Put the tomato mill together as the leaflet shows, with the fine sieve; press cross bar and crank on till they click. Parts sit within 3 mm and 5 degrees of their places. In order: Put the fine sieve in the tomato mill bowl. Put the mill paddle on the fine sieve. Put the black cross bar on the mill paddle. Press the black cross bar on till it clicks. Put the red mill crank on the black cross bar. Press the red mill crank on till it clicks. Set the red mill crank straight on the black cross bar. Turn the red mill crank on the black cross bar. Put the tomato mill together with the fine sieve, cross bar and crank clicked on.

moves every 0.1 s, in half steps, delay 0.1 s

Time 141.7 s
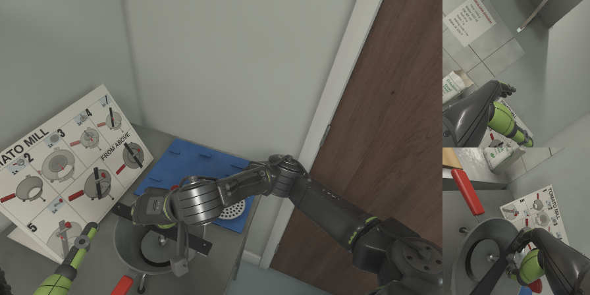C543 R473643336504592539401500510039t515520624i524573625m506573625r490541561l479540556e547628363 L450580292487489598598510515096t515512623i521394624m504394625r487393622l472396602e459647207

Rr500500502l500500502
Rr500500502
R503494499r500500502
R503478499500496500500r500500502l501500501
R501464498499492502500r500500502
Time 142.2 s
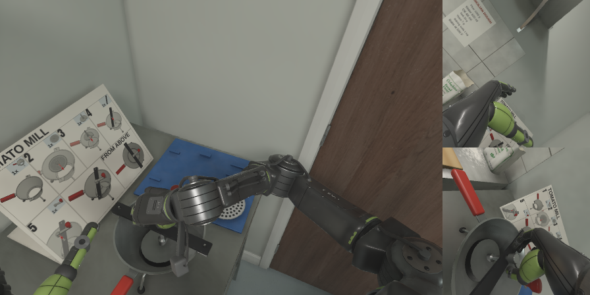C543 R473643336504592539401500510038t515520624i524573625m506573625r490540564l478539559e547628363 L450580292487489598598510515096t515512623i521394624m504394625r487393622l472396602e459647207

R497466501495492507500
R492476503490492513500
R486486503485494520500
R483494504482496523500
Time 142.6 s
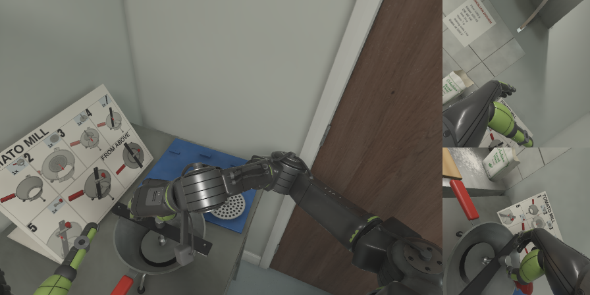C543 R471637336495594535400493504038t515520624i524573625m506573625r490540566l479539559e549628365 L450580292487489598598510515096t515512623i521394624m504394625r487393622l472396602e459647207

R485500504482496521500
R490504502487496516500
R496510500493498510500
R500518500
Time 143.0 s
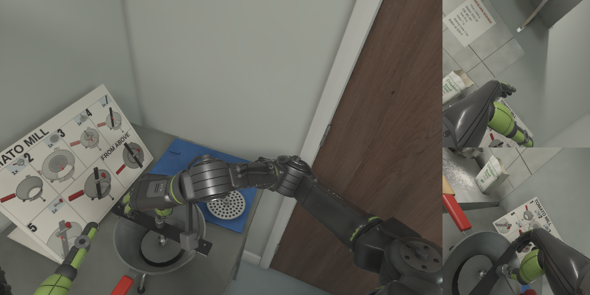C543 R468637337482595523402480503038t515521624i524573625m506573625r490540566l479539559e553633366 L450580292487489598598510514096t515512623i521394624m504394625r487393622l472396602e459647207

R501526498
R500534500t502498501
R498542504
R498548506t505496502
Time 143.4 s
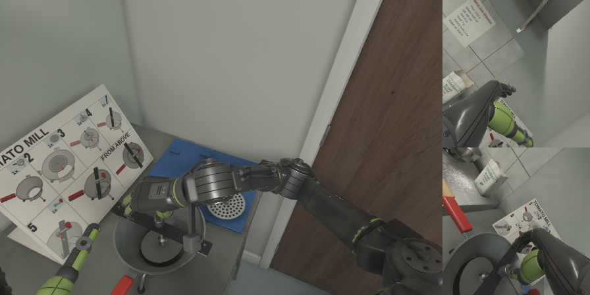C543 R468638336480595524402479503034t511524623i524573625m506573625r490540566l479539559e554634366 L451580292487488598598510515096t515512623i521394624m504394625r487393622l472396602e459647207

R497548507t507495502
R496544509t509493503
R493526510t511491503
R493508510t512490503e505494504
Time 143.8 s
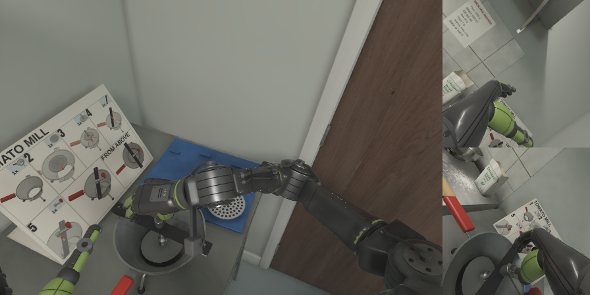C543 R469638335480595524402479503032t510526622i524573625m506573625r490540566l479539559e553634366 L452580291487488598598510515096t515512623i521394624m504394625r487393622l472396602e459647207

R499498506500502496500t512489503
R510492502504504491500
R520492498509504484500
R528494495513506479500t502494501
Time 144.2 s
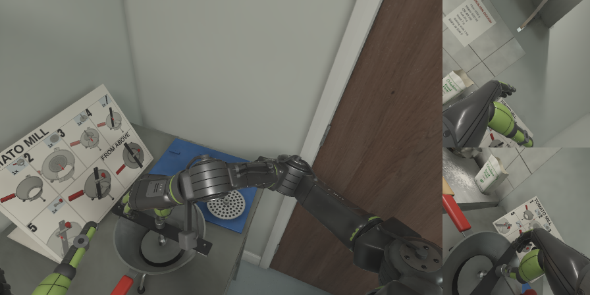C543 R469637337487596526401485505041t521518626i524573625m506573625r490540566l479539559e551629366 L450580293487489598598510515096t515512623i521394624m504394625r487393622l472396602e459647207

R527500494512506481500t496501499
R519508495509504484500t494505499
R510516498506502492500t494506498
R504522500
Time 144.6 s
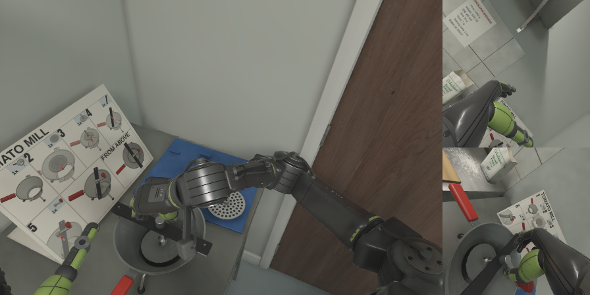C543 R474638337500594533400497507040t517518625i524573625m506573625r490540566l479539559e549627365 L451580292487489598598510515096t515512623i521394624m504394625r487393622l472396602e459647207

R503524499501500498500
R503522499
R503512499
hold
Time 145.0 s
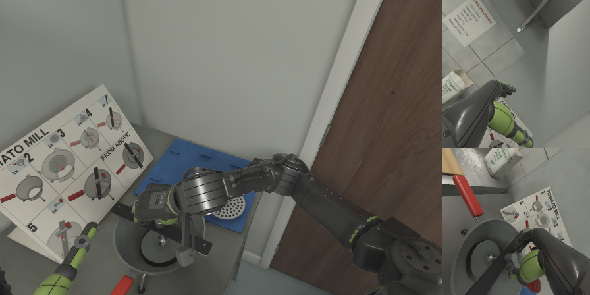C543 R474643337501594534400499507037t515521624i524573625m506573625r490540566l479539559e549629364 L450580292487489598598510515096t515512623i521394624m504394625r487393622l472396602e459647207

hold
Rt500504500i500496500m500495500
hold
Rm500495500
Rt500503500i500497500m500495500
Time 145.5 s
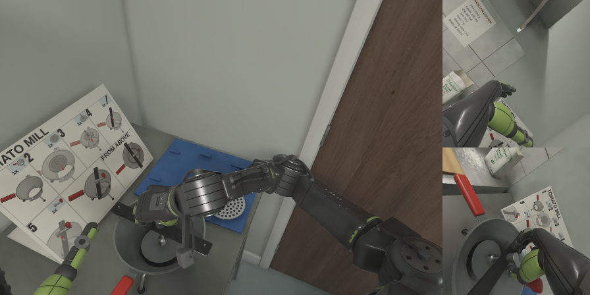C543 R474643337501594534400499507030t515524624i524570625m506569625r490540566l479539559e549629365 L450580292487489598598510515096t515512623i521394624m504394625r487393622l472396602e459647207

Rt500503500i500497500m500495500
Rt500503500i500497500m500495500
Rt500503500i500497500m500495500
Rt500503500i500497500m500495500
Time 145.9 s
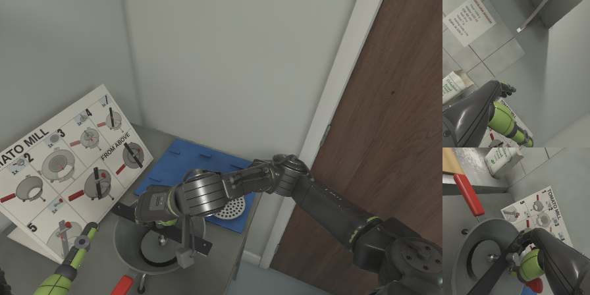C543 R474643337501594534400499507023t515527624i524567625m506563625r490540566l479539559e549629365 L450580292487489598598510515096t515512623i521394624m504394625r487393622l472396602e459647207

Rt500503500i500497500m500495500
Rt500504501i500497501m500495500
Rt500504500i500497500m500500499
Rt500499500i500496500m500501499
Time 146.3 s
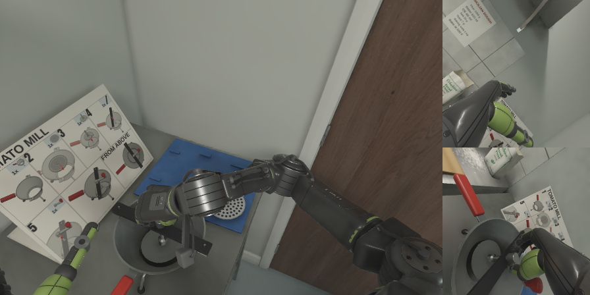C543 R474643337501594534400499507016t515530625i524563626m506559626r490540566l479539559e549629365 L450580292487489598598510515096t515512623i521394624m504394625r487393622l472396602e459647207

Rt500501499i500498500m500498499
Rt500513497i499495499m500492498r500500499l500500499
Rt502523493i498491497m500488496r500500497l500500497
Rt502526491i498488496m499487494
Ri498488495r500500497l501500497
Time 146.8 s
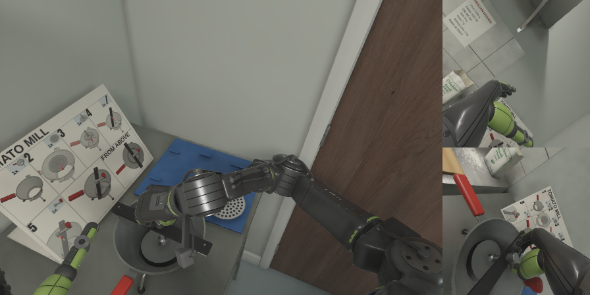C543 R474643337501594534400499507013t516532624i523562626m507558626r490540564l479539558e549629365 L450580292487489598598510515096t515512623i521394624m504394625r487393622l472396602e459647207

R501496498504500500500t502526490i498487495m499487493r500500497l501501498
R500494496508500497500i498486495r500500497l501501498
R500490496508500497500r500500497l500500498
R500488496508500497500t503528489m500486493r500500497l500500498
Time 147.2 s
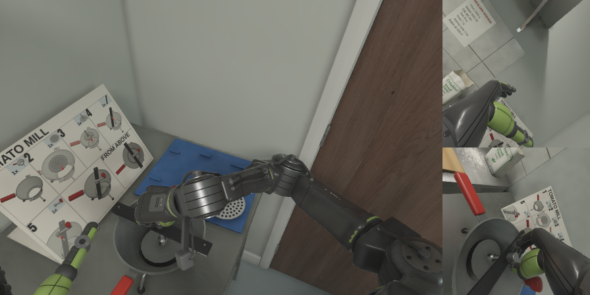C543 R474643336503593537400500507012t515532624i524561625m506557625r491540561l479540555e548628364 L450580292487489598598510515096t515512623i521394624m504394625r487393622l472396602e459647207

Ri497486495l500500498
Rt503529488r499501498l500501498
hold
hold
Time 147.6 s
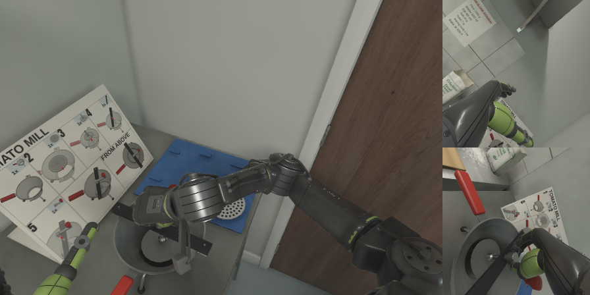C543 R474642336504592540400501507012t516532624i523561625m508557626r490541557l479541552e547627363 L450580292487489598598510515096t515512623i521394624m504394625r487393622l472396602e459647207

R502486496i498486495r500501499l500501499
R502476496
R502472496
R503476499r500502499
R503482499
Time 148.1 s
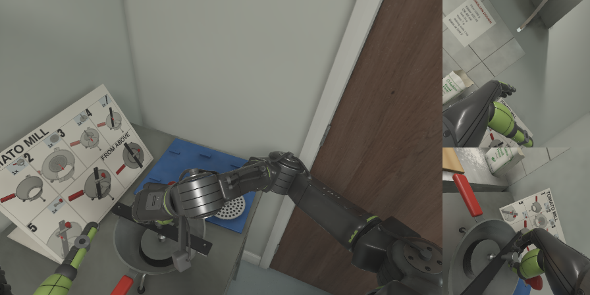C543 R474639336504592540400501507012t516532624i524561625m508557626r490542557l478542551e546626363 L450580292487489598598510515096t515512623i521394624m504394625r487393622l472396602e459647207

hold
hold
hold
R504500502496508500500
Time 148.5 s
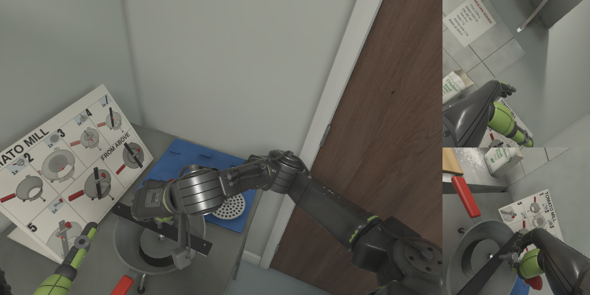C543 R474637336504592540400501507012t516532624i524561625m508557626r490543556l478542551e546625363 L450580292487489598598510515096t515512623i521394624m504394625r487393622l472396602e459647207

R503504503491512501500
R504506502493510501500
R504506500t503529488m497485492
R502504501
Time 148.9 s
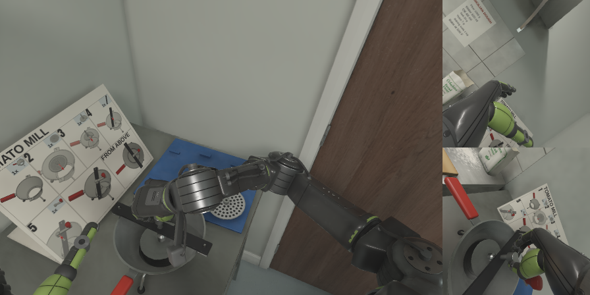C543 R474638337505594535401500514012t516532624i524561625m508557626r490543556l478542551e546626363 L450580292487489598598510515096t515512623i521394624m504394625r487393622l472396602e459647207

R501504503
R501502503
R501502503
R502502501
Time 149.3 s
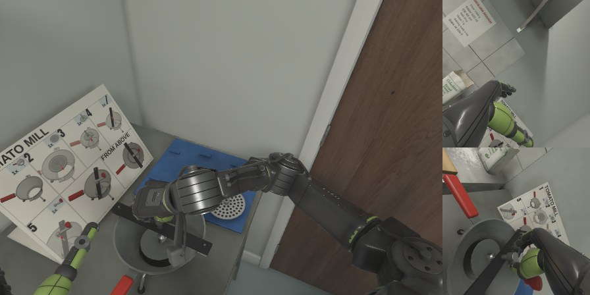C543 R474640337506593535401501514012t516532624i524561625m508557626r490543556l478542551e546627363 L450580292487489598598510515096t515512623i521394624m504394625r487393622l472396602e459647207

R503502499
R503504497
R503508497
R503512497
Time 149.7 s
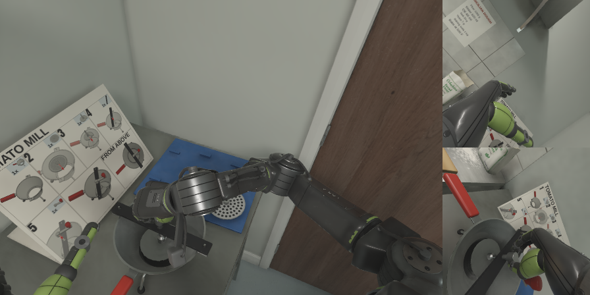C543 R474641337505593535401500514012t516532624i524561625m508557625r490543556l478542551e547627363 L451580292487489598598510515096t515512623i521394624m504394625r487393622l472396602e459647207

R503516499
hold
hold
R502502501
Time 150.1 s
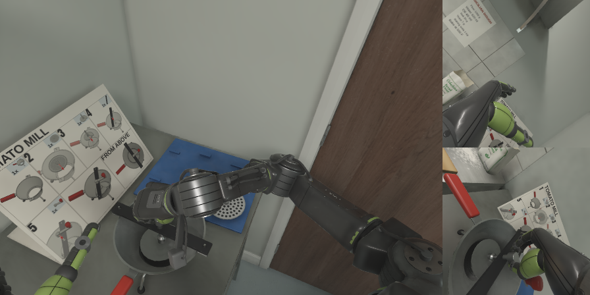C543 R474641337504593535401499514011t515532624i524561625m508557625r490543556l478542551e547628363 L451580292487489598598510515096t515512623i521394624m504394625r487393622l472396602e459647207

R502490501t505529488i498487496
R502478501e498478504
R503470499e501470507
R505476498
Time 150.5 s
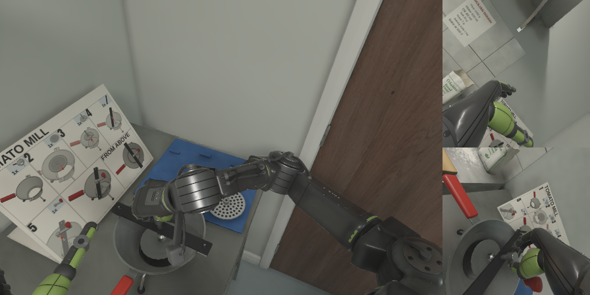C543 R473639337506593535401501514012t517532624i524561626m508557625r490543556l478542551e546626363 L450580292487489598598510515096t515512623i521394624m504394625r487393622l472396602e459647207

hold
hold
hold
R501500498498488499500t501528488
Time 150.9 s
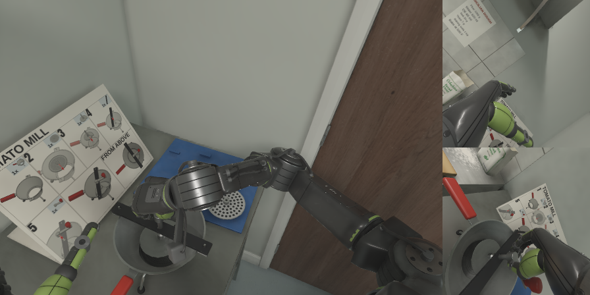C543 R474637337506593535401501514012t518532624i524562626m508556625r490543556l478542551e546623364 L450580292487489598598510515096t515512623i521394624m504394625r487393622l472396602e459647207

R503504497496480500500
R505506498497486501500
R504506500
R502506501
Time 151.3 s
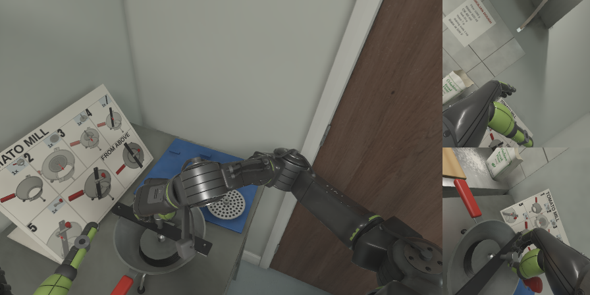C543 R474639337502594534400501504012t518532624i524562626m508557625r490543556l478542551e549625365 L451580292487489598598510514096t515512623i521394624m504394625r487393622l472396602e459647207

R499504502
R499502502
R501500503
R502502501
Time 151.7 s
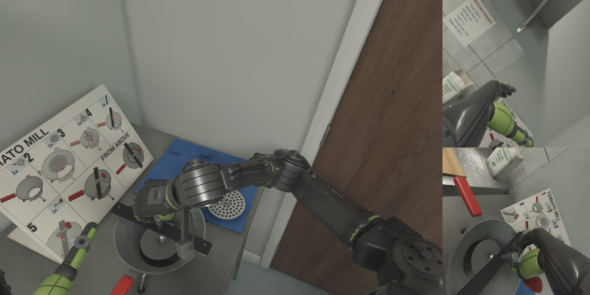C543 R473640338502594534400501504012t518532624i524562626m508557625r490543556l478542551e549626365 L450580292487489598598510515096t515512623i521394624m504394625r487393622l472396602e459647207

R503502499
R503506499
R503508499
R503508499
